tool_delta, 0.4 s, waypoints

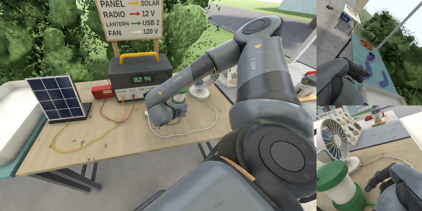R 89 445 425, -11 60 79, 99 15 3, 33, tips 17 13 124, 27 80 125, 6 44 75, -13 40 66. L -555 120 -169, -16 25 95, 97 -15 21, 96, tips 17 13 122, 29 -106 123, 6 -107 125, -18 -107 121. Base. Head -32 46. Camera 539, 0 72 69, 100 0 0

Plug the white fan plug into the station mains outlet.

R463403502490488500496t500501500i500496499m500500499r500500501 L500499500500500500500 B500500500
